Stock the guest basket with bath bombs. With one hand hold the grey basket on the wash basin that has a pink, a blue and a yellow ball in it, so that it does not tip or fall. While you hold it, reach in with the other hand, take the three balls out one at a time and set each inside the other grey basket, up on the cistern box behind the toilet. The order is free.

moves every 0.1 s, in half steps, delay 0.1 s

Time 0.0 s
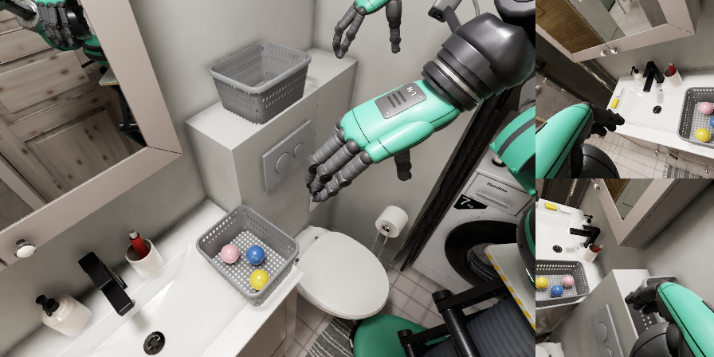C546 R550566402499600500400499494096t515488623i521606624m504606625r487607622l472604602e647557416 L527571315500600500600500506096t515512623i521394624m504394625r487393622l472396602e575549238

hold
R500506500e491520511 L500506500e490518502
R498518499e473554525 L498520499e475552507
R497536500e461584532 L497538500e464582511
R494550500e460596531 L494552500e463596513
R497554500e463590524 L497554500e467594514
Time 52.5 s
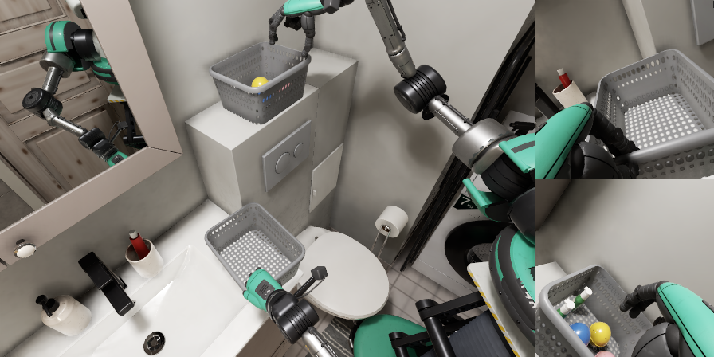C546 R511573435478595521413471541072t515503624i524590626m506590626r490540566l479539560e593602420 L492686329502594533576520438000t515464624i525451625m506447625r490457556l478458551e563640233

hold
hold
Lt502488497i497506498m500503499
L500496500t501497500i499501500m500501500
L500494500t500501500i500499500m500499500
L500492500t500501499i500499500m500499499
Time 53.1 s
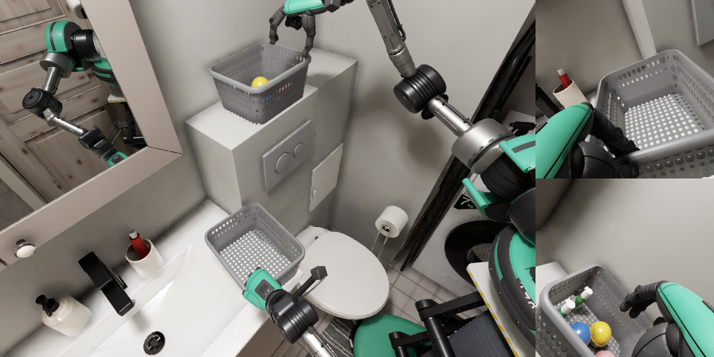C546 R511573435479595521413472541072t515503624i524590626m506590626r490540566l479539560e593601420 L492686329502595533576520438002t515465625i525450626m506446625r490457556l478458551e563640233

L500492500t501501499i500498500m500498499
L501488498t501501499i501496501m500497500
L501472498t501505500i501489501m500493501r500501502l500501501
L501452498t501511500i500478499m500488501r500503503l501503503
L505434494t500517500i500479500m500484501r500502506l501502505
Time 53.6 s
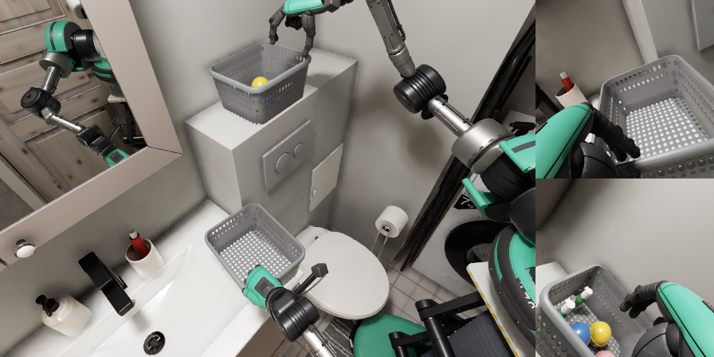C546 R511573435479595521413472541072t515503624i524590626m506590626r490540566l479539560e593601420 L492681329502594533576520438013t515471624i525446626m506441625r490458557l478459551e563639232

L515424486t500517500i500479499m500482500r500501504
L529426472i499486500m500487500r500500503l500500502
L541440459t500503500r500500502l500500502e509474441
L544454456i499497500m500497500r500500502
L540466460t500498500r500500502
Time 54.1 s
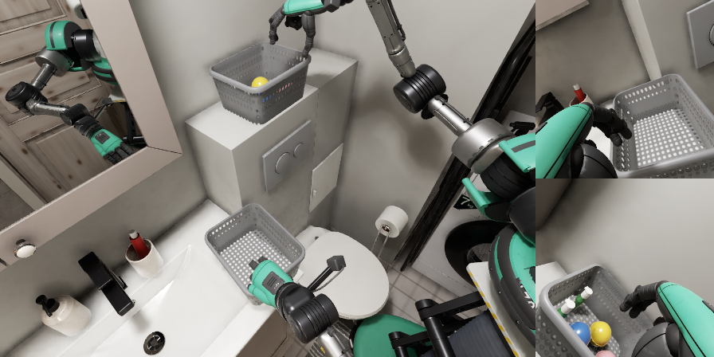C546 R511573435479595521413472541072t515503624i524590626m506590626r490540566l479539560e593601420 L498664323501594533576520438053t515488624i524420625m506421625r490460563l478461557e563632223

L531480471r500500502l501500502
R500500500 L520486480r500500502
L511494491
L504498495r500500501l500500501
hold
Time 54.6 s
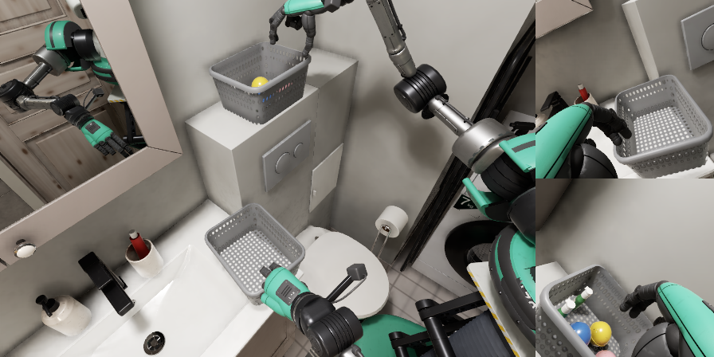C546 R511573435479595521413472541072t515503624i524590626m506590626r490540566l479539560e593601420 L504660317502594533576520438052t515487624i524420625m506420625r490460566l479461559e566631214

hold
hold
hold
hold
hold
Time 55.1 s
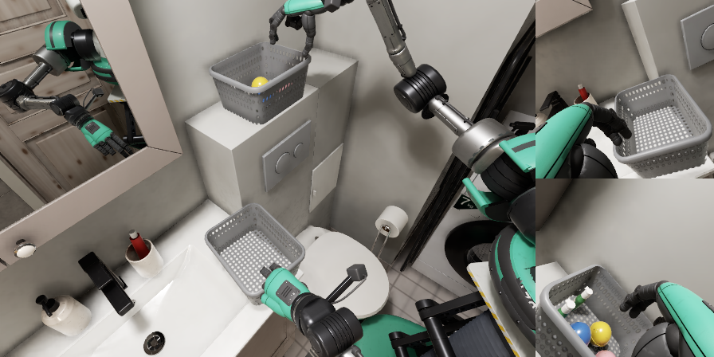C546 R511573435479595521413472541072t515503624i524590626m506590626r490540566l479539560e593601420 L504660317502594533576520438052t515487624i524420625m506420625r490460566l479461559e566631214

hold
hold
hold
hold
hold
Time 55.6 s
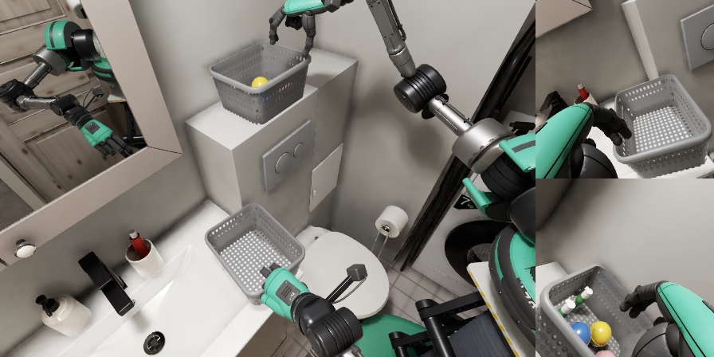C546 R511573435479595521413472541072t515503624i524590626m506590626r490540566l479539560e593601420 L504660317502594533576520438052t515487624i524420625m506420625r490460566l479461559e566631214

done
